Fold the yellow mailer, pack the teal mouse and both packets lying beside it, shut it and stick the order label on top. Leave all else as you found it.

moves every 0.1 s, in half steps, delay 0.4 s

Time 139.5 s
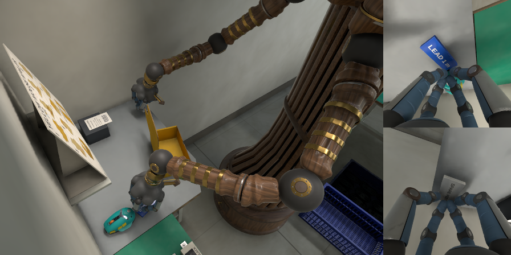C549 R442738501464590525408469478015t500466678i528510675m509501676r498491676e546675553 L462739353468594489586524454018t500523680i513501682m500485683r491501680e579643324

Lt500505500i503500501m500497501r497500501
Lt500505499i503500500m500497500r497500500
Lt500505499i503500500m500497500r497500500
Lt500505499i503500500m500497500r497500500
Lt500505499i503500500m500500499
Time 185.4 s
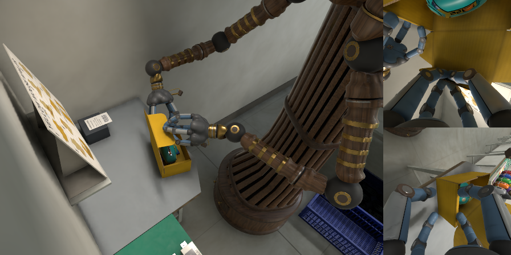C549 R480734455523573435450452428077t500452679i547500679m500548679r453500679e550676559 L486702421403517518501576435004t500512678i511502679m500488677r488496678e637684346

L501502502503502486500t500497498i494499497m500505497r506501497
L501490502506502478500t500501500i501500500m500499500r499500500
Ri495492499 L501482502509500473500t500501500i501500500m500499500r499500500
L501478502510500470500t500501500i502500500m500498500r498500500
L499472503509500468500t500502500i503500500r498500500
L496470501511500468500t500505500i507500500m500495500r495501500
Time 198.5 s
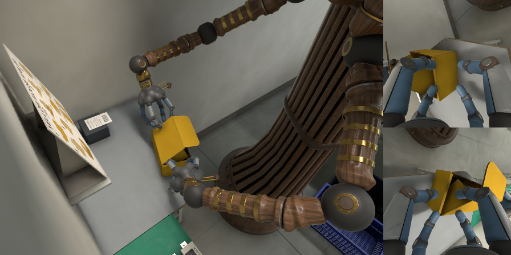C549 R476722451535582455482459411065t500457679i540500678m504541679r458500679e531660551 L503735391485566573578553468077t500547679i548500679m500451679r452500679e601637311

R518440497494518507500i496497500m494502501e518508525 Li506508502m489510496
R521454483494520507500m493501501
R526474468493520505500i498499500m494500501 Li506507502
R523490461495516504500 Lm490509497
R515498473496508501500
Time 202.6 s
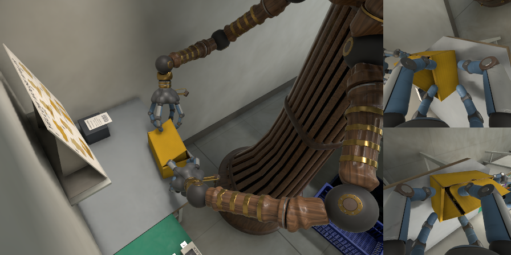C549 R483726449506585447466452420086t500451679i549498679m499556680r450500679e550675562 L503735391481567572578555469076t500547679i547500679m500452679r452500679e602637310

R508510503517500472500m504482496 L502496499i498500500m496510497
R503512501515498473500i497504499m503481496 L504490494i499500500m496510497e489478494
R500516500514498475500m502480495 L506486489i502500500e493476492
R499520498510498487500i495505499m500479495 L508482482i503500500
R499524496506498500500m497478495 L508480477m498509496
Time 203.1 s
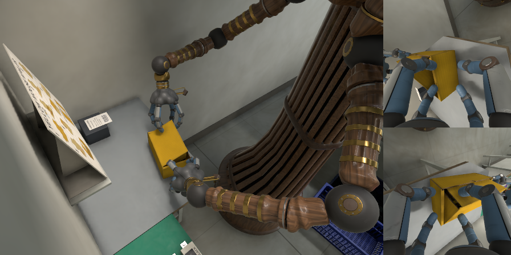C549 R483726449514586450461459418085t500451679i549500678m500555680r450500679e545671560 L503735391481567572578555469076t500547679i546500679m500452679r452500679e602637310

R497526499504498509500i490508498m496477495 L507484480i502500500m499509495
R497528499503500512500i488509497m491477495
R498530501505500507500i486509497m490476495 Lm500510494
R499534503i484509496m488475495
R499532503510502498500i483510496m487474495 Lm502511494
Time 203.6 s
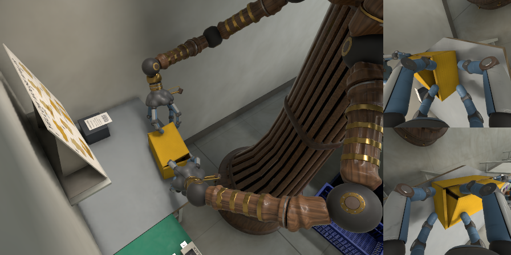C549 R482728449524585453457466416085t500451679i556497680m509555679r450500679e540668556 L504732389483569571578553468076t500547679i547500678m498452680r452500679e602632308

Ri482509496m485473495
Ri480509495m483473494 Lm503511494
Ri479509495m482472494
Ri478509494m481471493 Lm504512494
R500520504t500504500i492504498m486490499r504500500 L502484488t500496500i496500500m503505498r504500500
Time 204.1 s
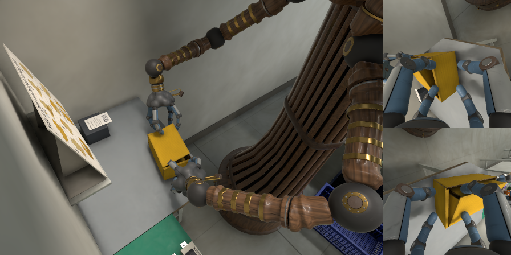C549 R481729448520584449460460418085t500451679i557498680m510554678r450500679e542670557 L505732389483569571578553467077t500547679i547500679m497451680r452500679e601632308

R497502510t500510500i497502499m489497500r509500500 L501466487t500490500i491500500m502502499r510500500
R494482513t500512500i499501499m491499500r511500500 L500448485501496502500t500489500i489500500m502502499r512500500
R495466515t500512500m493499500r511500500 L499436487497496499500t500488500i489500500r512500500e503446480
R498462512t500504500m499499500r508500500 L494440496491494495500t500493500e473428485
R501476508t500505498i488500498m500489498r508500497 L483458505483494490500t500495498i492500497m500512498r508500497
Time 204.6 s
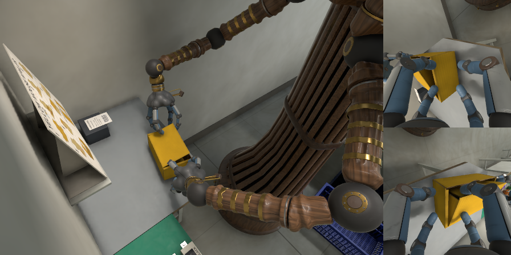C549 R481729448519584449461459418084t500451679i555499679m509554678r451500679e542670557 L505732389483569570579552467077t500547679i547500679m498450679r453500679e601632308

R502492506t500501500i499500500m500499500r501500500 L473474508477494485500t500499500i499500500m500501500r501500500
Rt500504500i496500500m500495500r503500500 L469482510476494482500t500498500i496500500m500504500r503500500
Rt500502501i494500501m500493501r501500502 L469482508474492482500t500498501i499500501m500506501
Ri490500501m500489501r503500501 L469482508474492482500i497500501m500510501e398414547
Ri489500500m500488500e494494500 L471482509474492482500m500511500e401418554
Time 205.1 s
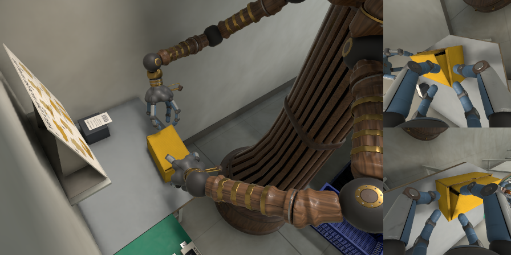C549 R480723451520586454459465416065t500466678i549500678m500550678r466500677e539667558 L502719387485576563583544466056t500532678i532500677m500456678r469500678e592610305

Ri501500500m500487500 L471482509472494483500t500495498i493500497m500506497r507500497e405428563
Rt500510496i486501495m500487495r514500494 L471484509474494484500t500486493i480500490m500517491r520500490e419446562
Rt500519491i474501488m500477488r527500486 L475484508480494487500t500501501i501500501m500503501r499500501
Rt500520489i469500485m500476485r529500483 L485490506486496491500t500501500i499500500m500503500r501500500
Rt500510495i482500492m500486492r515500491 Lt500509505i511500506m500495505r488500506
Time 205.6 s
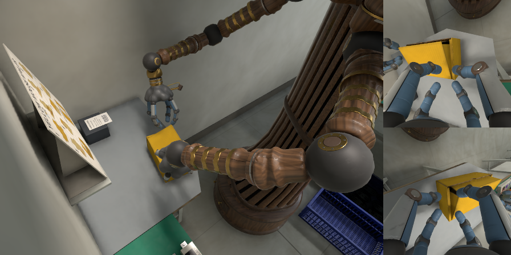C549 R480723451520587454459465416052t500468679i541499679m500539679r468500679e539666559 L493715388495591542591521465044t500529679i530500679m500466679r470500678e566587317

Rt500484508i511500509m500513509r478500511 Lt500504502i506500502
hold
hold
R497496503502494510500i506500503 L511496528497498493500
R491494506505488519500 L521492554494496485500
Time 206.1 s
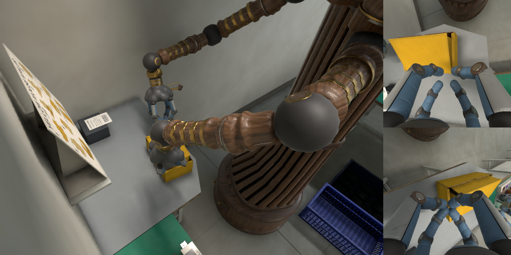C549 R480723451520587454459465416009t500487670i514500666m501515667r493500666e539666559 L488713389502596529594508466035t500527677i524500677m500472677r476500677e557580325

R488494509508486525500m500501501 L529488573495496481500
R489492511507484529500 L532488580494494479500e460520540
R490492508508482531500 L532492580494496479500e457520545
R488492507510480531500 L527498575494498479500
R488494507509482529500 L515506571493500481500
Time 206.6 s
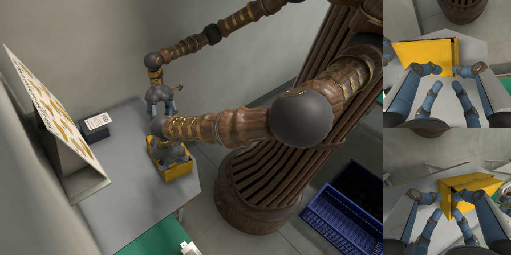C549 R479722451516589457465464413043t500469679i531500679m500531678r469500679e538665560 L491712394507596528595503467040t500530679i529500679m500470679r470500679e554579328

R488494509509482529500 L506516569493502483500
R490492508508482531500 L503522561494504485500e452536568
R490494506508482531500 L502524549494504490500
R490494508510482531500 L505526530496502495500
R491494506510482531500 L509528512
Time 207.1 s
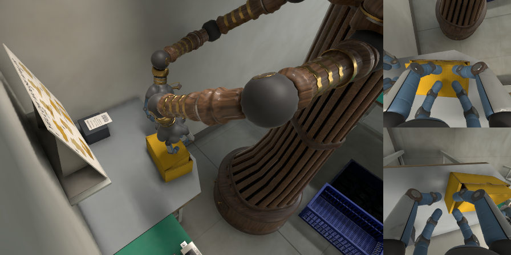C549 R474721454495594466494466406044t500469679i531500679m500532679r468500679e537662564 L498712416526594521594481471040t500530679i530500679m500470679r470500679e540584345

R491494506508482531500 L509526501
R490494506508482531500e499490520 L509526501
R490494506510482531500 L504524500m499500500
R490496508510482531500 L503520501e502530499
R490496508508482531500 L504518500e503538497
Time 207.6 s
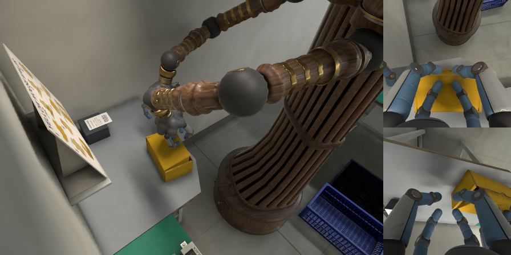C549 R470719456476592471517474405044t500469679i531500679m500532679r468500679e538660568 L499718425533593518592473470040t500530679i530500679m500470679r470500679e535589353

R490494506508482531500 L505518502e505536496
R490494506508482531500 L505514502
R488494509507482529500 L504510500
R488496509509480529500 L503506501
R487496510510482531500 Lr498500501
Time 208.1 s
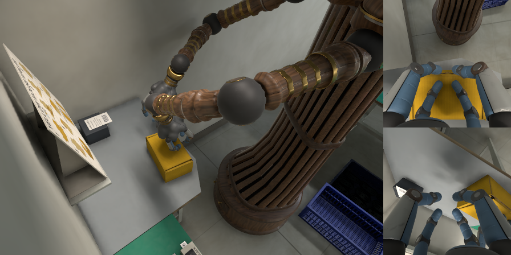C549 R466718458454585472539491408044t500469679i531500679m500532679r468500679e539658574 L500724425533593518592473470039t500530679i530500679m500471679r471500679e535596353

R485498510508482531500 Lm499498501
R483498511508482531500 Lr497499501
R477502513508482531500 Lm499497502
R474506515508480531500
R469508519508480531500 Lr497498501
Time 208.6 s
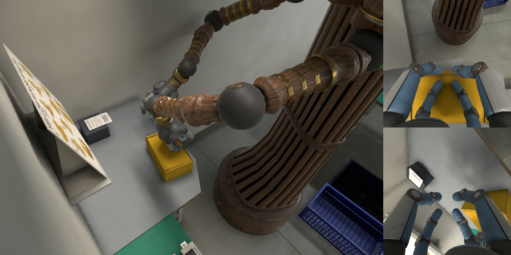C549 R461717460437572469554512417044t500469679i531500679m500532679r468500679e541657579 L500726425532593518592474470038t500530679i530500679m500472678r472501678e535598352

R467510520508482531500
R466510518507482529500 Lm500496502r497498501
R466510518507482529500 Lr497498502
R465510520508482531500 Lm500495503r496498502
R464512518508482531500 Lr496497502
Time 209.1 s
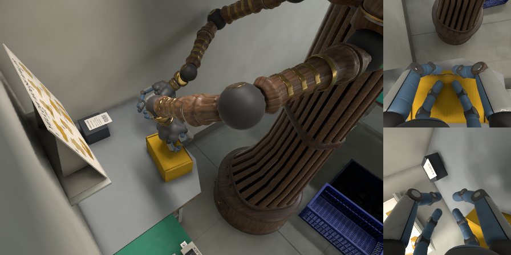C549 R452717464424552461562538431044t500469679i531500679m500532679r468500679e547657585 L500726426532593518592474470038t500530679i530500679m500472678r471501678e535598352

R453518518507482529500
R443528518507484528500 Lm500494503
R432540514503490518500
R428548507501496508500
R437546503 L504504499
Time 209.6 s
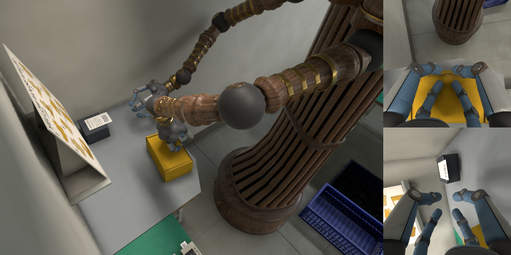C549 R442720468420534451559560446044t500469679i531500679m500532679r468500679e555665585 L500726426532593518592474470038t500530679i530500679m500472679r471500678e535598352

R451538502 Lm501493502
R473522502
Lr495498502
Lm500493503
Lm500493503
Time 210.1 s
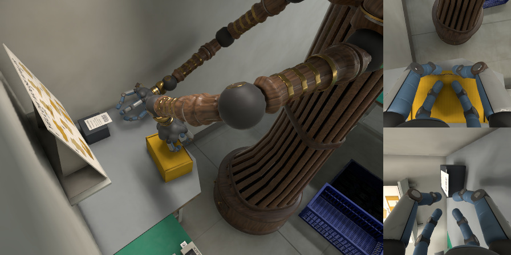C549 R424731470421526445555569453044t500469679i531500679m500532679r468500679e559678567 L500726425532593518592474470038t500530679i530500679m500472679r471500678e535598352

Lr494498503
Lm500493503
hold
R502496499 Lr494499503
hold
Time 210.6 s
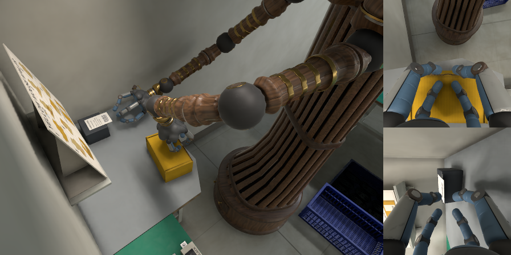C549 R422733471420526446555568452044t500469679i531500679m500532679r468500679e559680565 L500726425532593518592474470039t500530679i530500679m500471678r471499678e535598352

R502496499 Lm500493503
Lr493499503
Lm500492503
R495498493t500505500i496500500m500495500r505500500 L503494501
R483498485 L504478500r493500503
R477500479t500505500i495500500m500494500r505500500 L498464490503500501500
R474498478t500505500i495500500m500494500r505500500 L492458473503498503500m500503499r502501499e513472478
R473496476t500505500i495500500m500494500r505500500 L483462451503496507500m500506498r505501498
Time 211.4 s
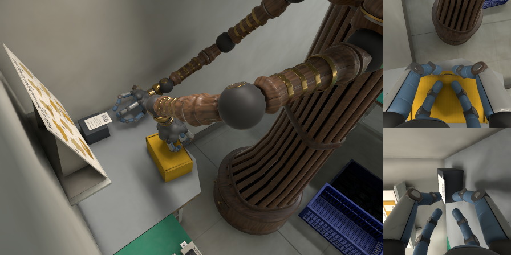C549 R421733470420526446555568452043t500469679i531500679m500532679r468500679e558680565 L500726425532593518592474470040t500530679i530500679m500470679r471499679e535598352

R473496476t500505500i495500500m500494500r505500500 L473470431504496511500
R477498481t500505500i495500500m500494500r506500500 L468476420507496512500m500504498
R483498485t500505500i495500500m500494500r506500500 L466476419507496512500r502500499e537490451
R493498492t500505500i495500500m500494500r506500500 L471478427504496511500r501500499e530490462
Rt500505500i495500500m500493499r506500499 L478482444502498510500
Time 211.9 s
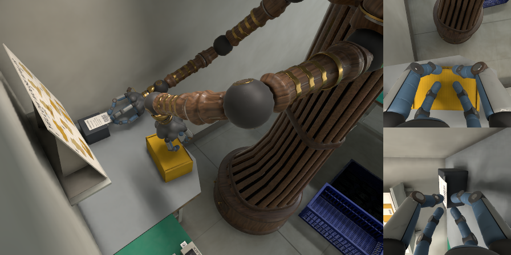C549 R414733465420526446555568452026t500477679i524500679m500523679r476500679e553680554 L497717418528594520593478471043t500530679i530500679m500467680r468500680e541591343

R501496504t500505500i495500500m500493499r506500499 L486490465501500508500
Rt500505500i494500500m500493500r506500500 L495494487501500504500
Rt500505500i494500500m500494500r505500500
Rt500501500i494500500m499494500r500500499
Rt500500499i493500499m499498498r499500499
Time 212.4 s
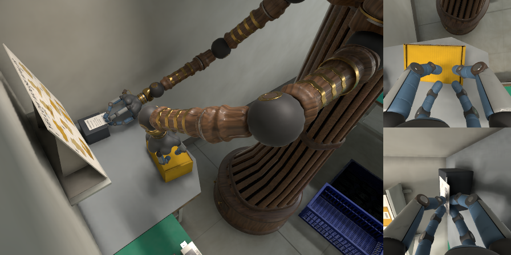C549 R410734462420526446555568452010t500485679i518500679m500514679r484500679e552680551 L488712399518595525596489473040t500530679i530500679m500470679r470500679e550588332

Rt500505498i494500497m500493496r506500497
Rt500508496i491500494m500489493r512501495
Ri491500493
Rt500508496i489500493m500487493r511501495 L503498501
Rt500506496i490500494m500488493r509501495
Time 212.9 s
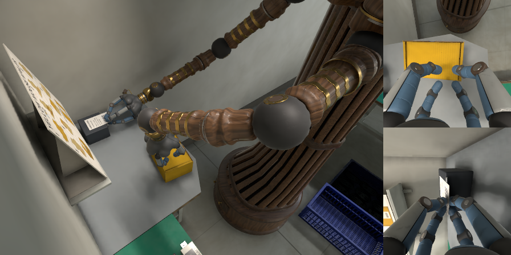C549 R410734462420526446555568452004t500487680i513500681m500511681r486499679e552680551 L488712398517595526596490473040t500530679i530500679m500470679r470500679e550588332

hold
hold
R509480505t500507497i491500495m500488494 L509498486501498504500
R518462512 L516498470501496508500
R533448519t500507496i489499493m499486492r510500494 L519498467502496510500
